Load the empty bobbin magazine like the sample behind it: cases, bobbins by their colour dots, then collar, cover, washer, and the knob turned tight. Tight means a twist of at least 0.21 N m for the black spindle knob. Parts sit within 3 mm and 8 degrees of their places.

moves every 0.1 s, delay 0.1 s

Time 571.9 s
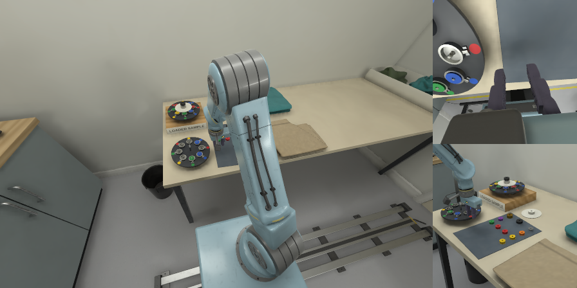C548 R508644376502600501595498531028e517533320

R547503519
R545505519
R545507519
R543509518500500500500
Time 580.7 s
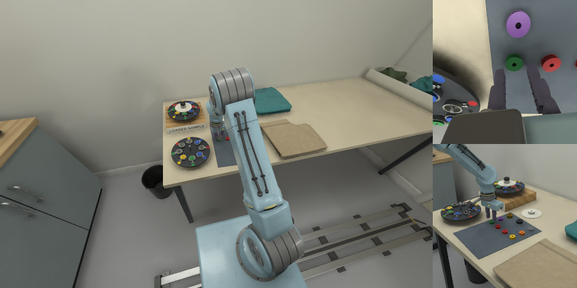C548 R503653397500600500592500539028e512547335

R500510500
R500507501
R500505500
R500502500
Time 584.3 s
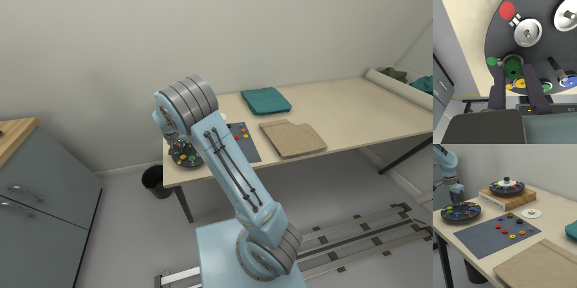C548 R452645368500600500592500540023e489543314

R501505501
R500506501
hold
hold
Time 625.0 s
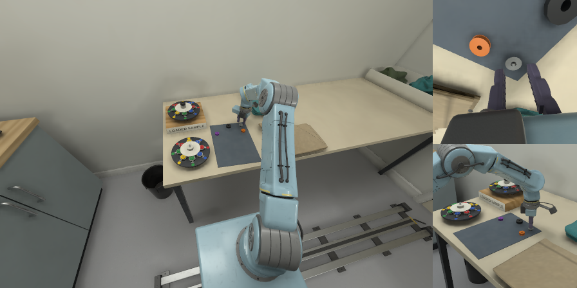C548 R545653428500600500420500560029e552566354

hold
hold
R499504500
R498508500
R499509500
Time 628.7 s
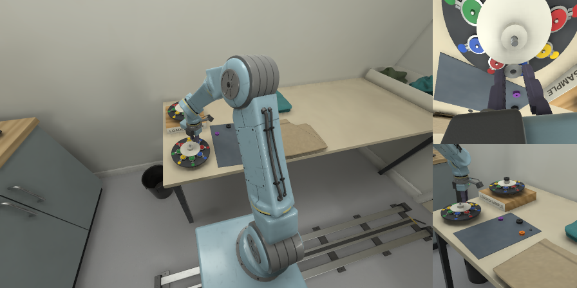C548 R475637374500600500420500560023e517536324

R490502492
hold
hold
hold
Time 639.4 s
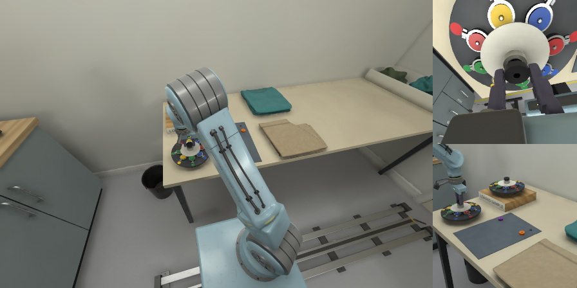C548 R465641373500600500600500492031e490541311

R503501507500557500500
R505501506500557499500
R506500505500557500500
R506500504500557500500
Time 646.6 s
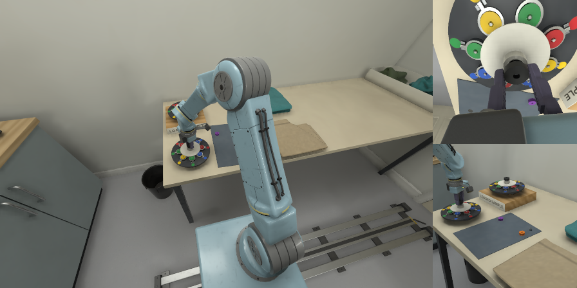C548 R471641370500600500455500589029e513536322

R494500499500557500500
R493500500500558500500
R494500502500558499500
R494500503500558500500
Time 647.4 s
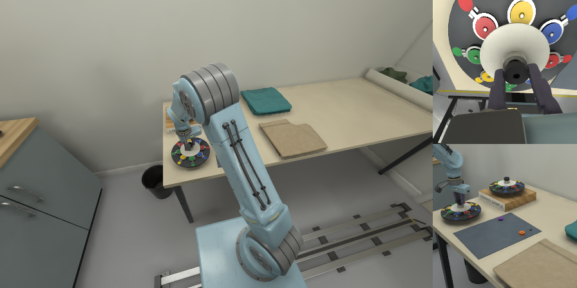C548 R466641372500600500595500530029e496539314

R501500507500558500500
R502500507500558500500
R504500506499558500500
R505500505500558500500
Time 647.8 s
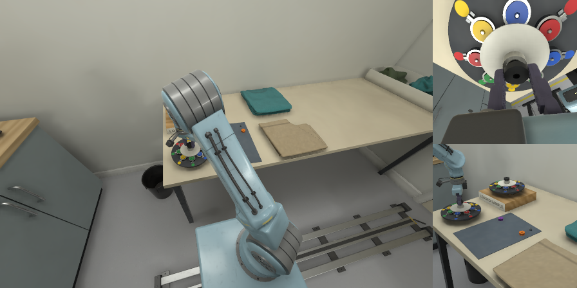C548 R466641375501600500585499448029e489542312

R506500504500559500500
R507500503500557500500
R507500501500557500500e479511489
R508500500500558500500
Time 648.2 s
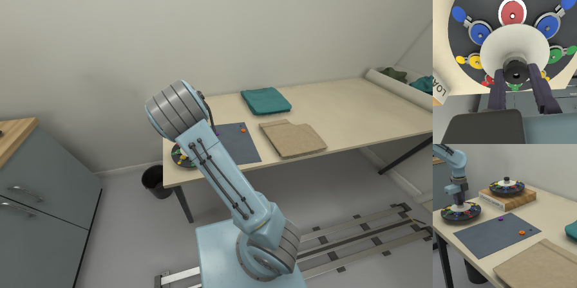C548 R469642376501600500515500401029e481546307

R507500498500558500500
R507500497500558500500
R506500495500557500500
R505500495500553500500
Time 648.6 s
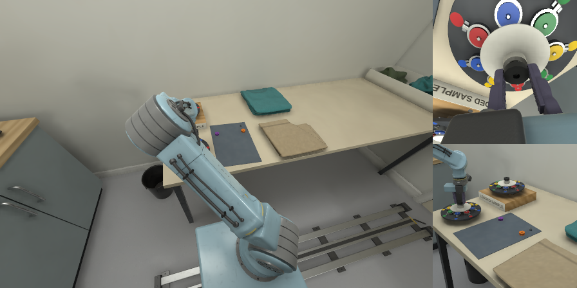C548 R472642375501600500434500425029e472551302

R503500495500543500500
R502500497500529500500
R501500498500514501500
hold
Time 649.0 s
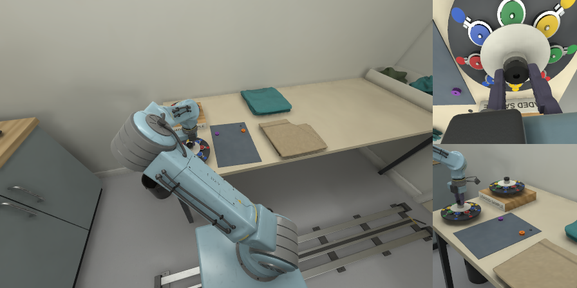C548 R473642374501600500404501472029e467556299

hold
R500499500500500500511
hold
hold
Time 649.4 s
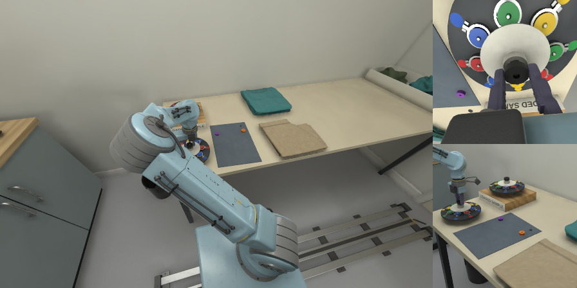C548 R473642374501600500404501473033e466556299

R500500500
hold
R502500501
R503500502500495500500
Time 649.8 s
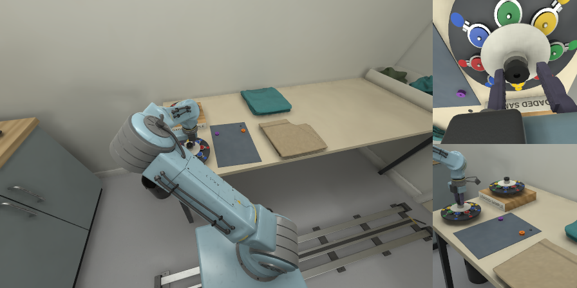C548 R473642374501600500404501473040e467555299

R501500503500483500500
R498500504500470500500
R496501505499456500500
R494500506499445500500
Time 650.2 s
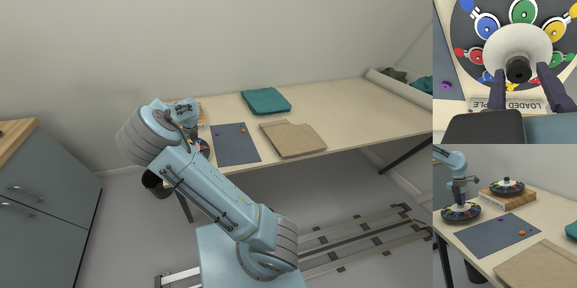C548 R473642375501600499424500435040e472552303

R493500505500443500500
R491500503500443500500
R491500502500443500500
R491499500500442500500
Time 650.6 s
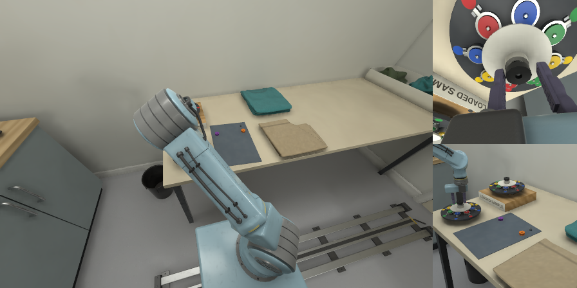C548 R469642377501600499501499400040e481546308

R492499497500443500500
R491500496500443500500
R493500494500442500500
R495500493500443500500
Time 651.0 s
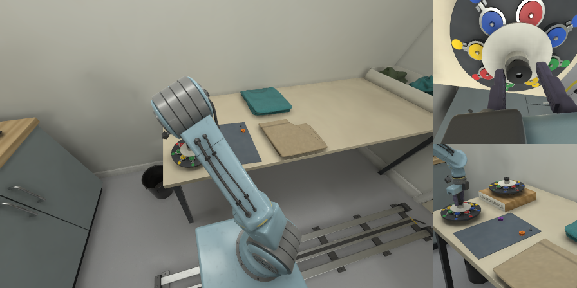C548 R466642376501600500576499435040e488542312

R496500491500442500500
R498500491500442500500e515493504
R500500491500443500500
R502500491500442500500
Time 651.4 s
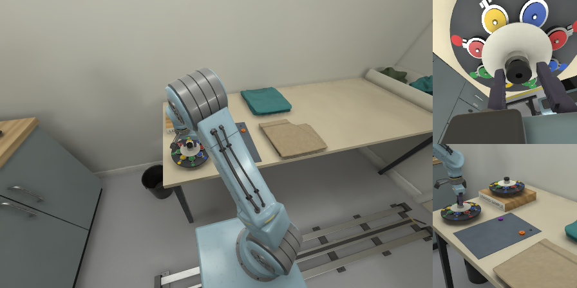C548 R465641372500600500599500516040e495539314

R505500492500442500500
R506499493500443500500
R507500494500443500500
R508500495500442500500
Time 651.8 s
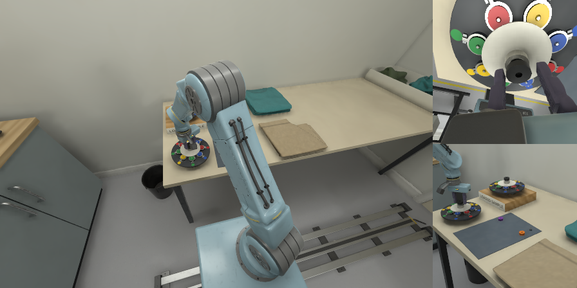C548 R467641369500600500551500586040e504537318

R509500497500443500500
R509500500500442500500
R509500502500442500500
R509500503500444500500
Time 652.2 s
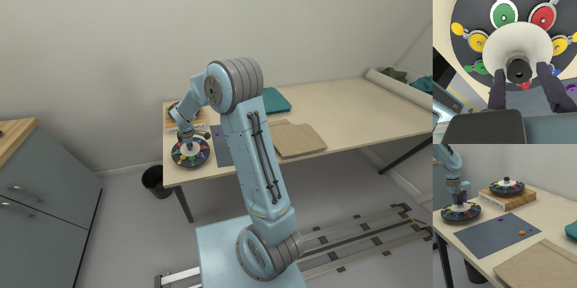C548 R471641369500600500468500595040e513536322

R508500505500444500500
R506501507500445500500
R504501508500445500500
R503500508500446500500
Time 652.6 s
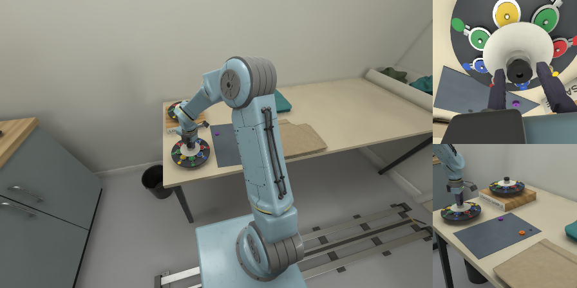C548 R474641371500600500408500540040e521538328

R501500509500444500500e512507513
R499500509499446500500
R498501507499455500500
R499500505500466500494
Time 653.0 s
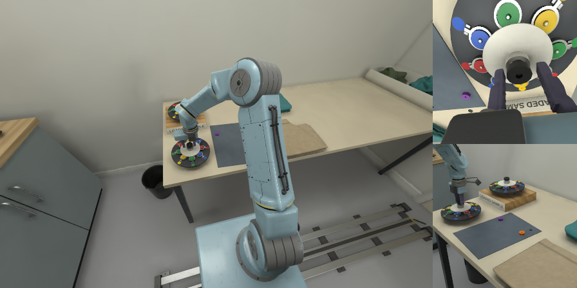C548 R474641375500600500406500465040e526541333

R498500501500482500500
R496500499500495500462
hold
R500500500500500500500
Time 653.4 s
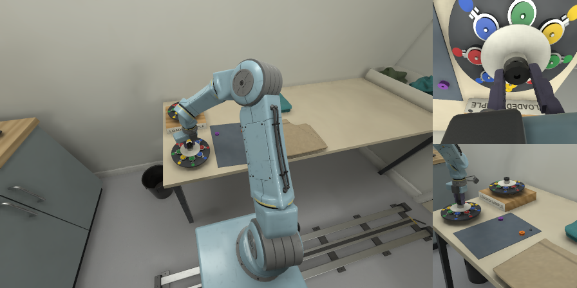C548 R473641375500600500413500450030e526542334

hold
R500500500500502500500
R501500499500513500500
R501500497500526500500
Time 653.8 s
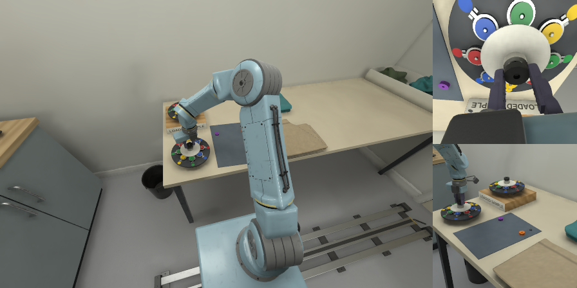C548 R473641375500600500410500457030e526542334

R501500495500540500500
R501500494500550500500
R500500493500554500500
R499500494500554500500
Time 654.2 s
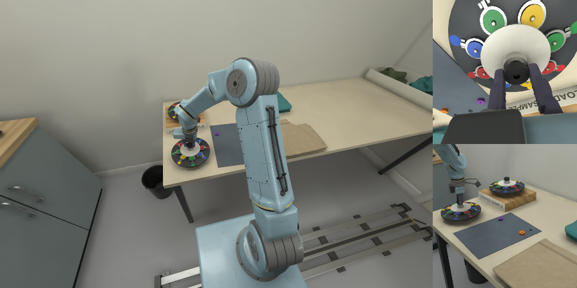C548 R473641372500600499403500524030e521539329

R498500494500555500500
R497500495501555500500
R495500496501557500500
R495500497500557500500
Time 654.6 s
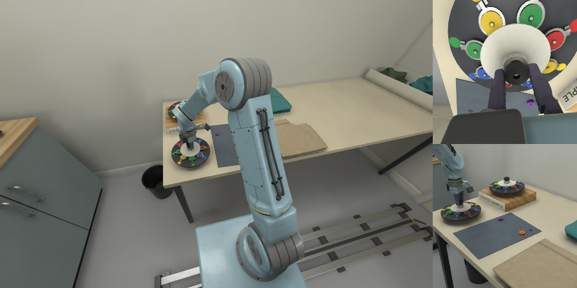C548 R471641370500600500453500588030e514537324

R494500498500557500500
R494500499500559500500
R493500501500558499500e477502487
R493500502500557500500
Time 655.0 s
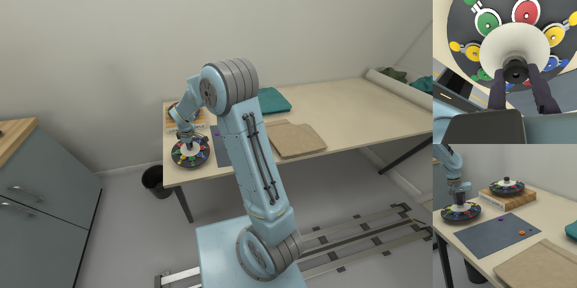C548 R468641369500600500536500593029e506537319

R494500504500558500500
R495500505500558500500
R496500506500559500500
R498500507500557500500
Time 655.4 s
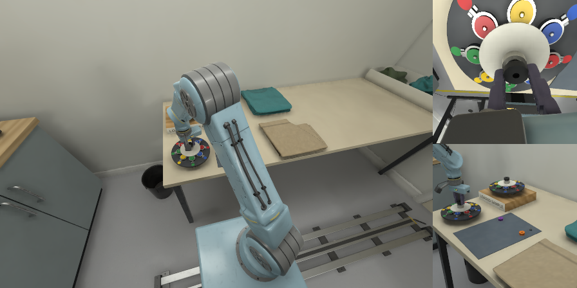C548 R466641371500600500595500532029e498538315

R499500507500557500500
R501500508500558500500
R503500507500558500500
R504500507500558500500
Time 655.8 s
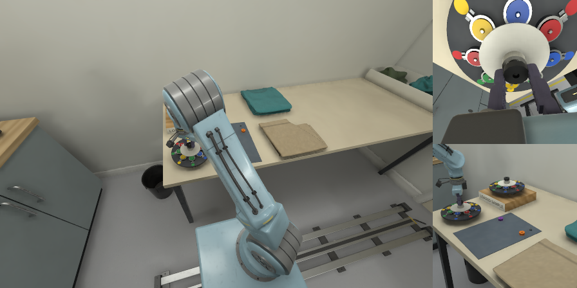C548 R466642374501600500586499448028e490541312

R506500506500557500500
R507500505500558500500e480509491
R508500503500558500500e479510490
R508500501500557500500
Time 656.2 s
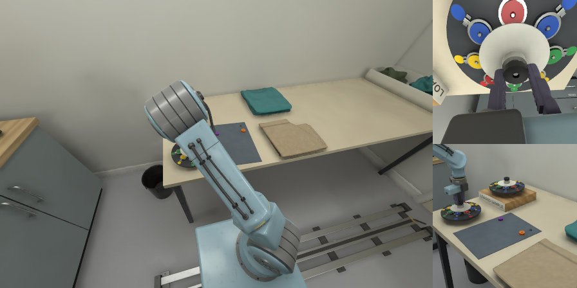C548 R468642376501600499516499401029e482545308

R509500499500557500500
R509500498500557500500
R508500496500558500500
R507500495500557500500
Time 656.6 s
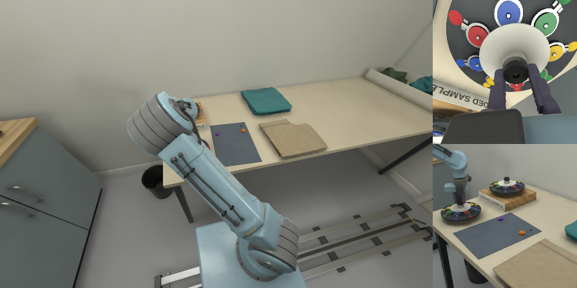C548 R471642375501600499436500423028e473550304

R506499494500550500500
R504499495500538500500
R503499496500523500500
hold
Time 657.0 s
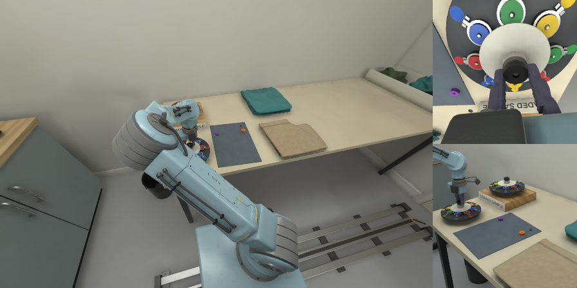C548 R473642374501600499404500472028e467555299

hold
R501499499500500500511
hold
hold
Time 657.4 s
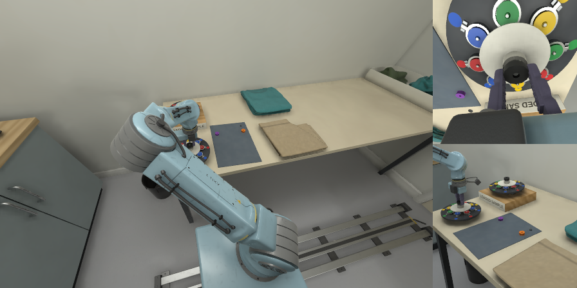C548 R473642374500600500404500474037e467555299

hold
hold
R502501500
R503501501500499500500
R502500502500490500500
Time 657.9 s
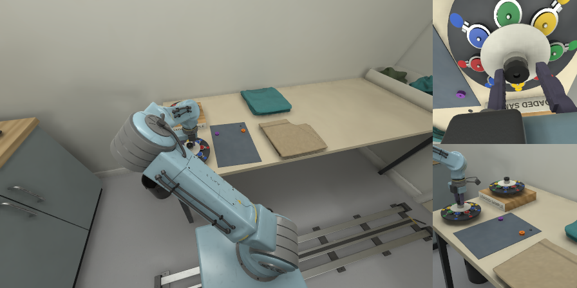C548 R473642374501600499404500473040e467555300

R500500503500478499500
R498500505500464499500
R495500506500452500500
R494500506499446500500
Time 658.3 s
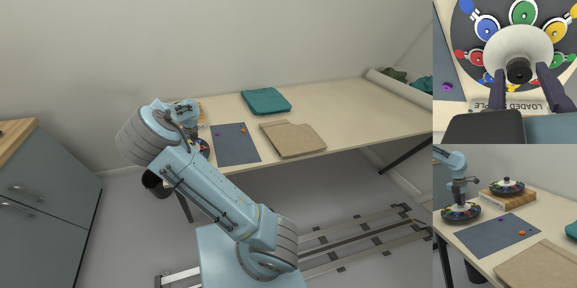C548 R473642375501600499422501437040e473551303

R492499505500445500500
R491499503500445500500
R491499501500444500500
R491500499500444500500
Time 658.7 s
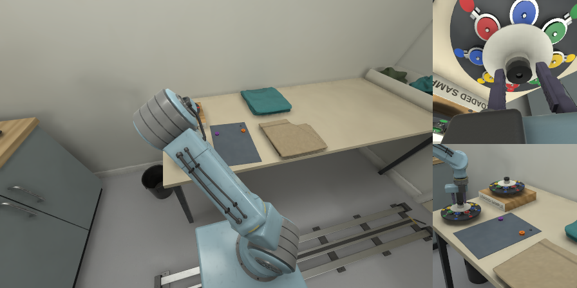C548 R469642377501600500495500400040e481546309

R492500497499445500500
R492500495500444500500
R494500494500445500500
R495500492500444500500
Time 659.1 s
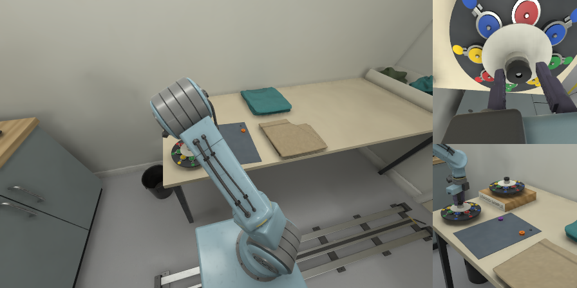C548 R466642376501600500570499429040e489542312

R497500493500444500500
R499500492500445500500e514494504
R500500491500444500500
R501500491500445500500
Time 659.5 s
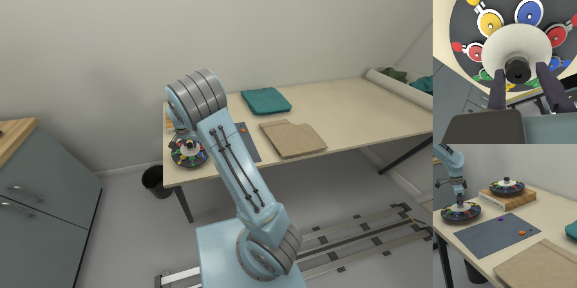C548 R465642372500600500600500505040e495539314

R504500492500444500500
R506500493500445500500
R507500494500444500500
R507500496500445500500
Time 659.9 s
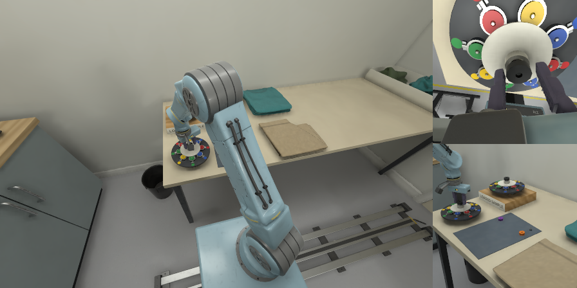C548 R467641369500600500563500578040e504537318

R508500497500444500500
R509500499500444500500
R509500501500444500500
R509500503500445500500
